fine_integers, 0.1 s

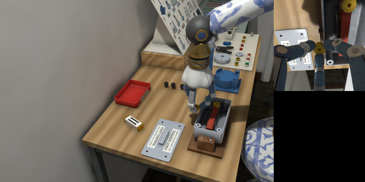R 378 116 104, 0 0 -100, -82 57 0, 18, tips 0 -16 146, 15 8 146, -14 9 146. Base. Camera 235 748 638, 39 -71 -59, -90 -42 -10
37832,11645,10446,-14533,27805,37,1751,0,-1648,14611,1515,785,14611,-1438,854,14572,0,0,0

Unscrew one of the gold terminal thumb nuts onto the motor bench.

39681,10431,9825,-9091,30024,23,288,0,-960,14308,643,362,14205,-705,285,14167,-4,7,1
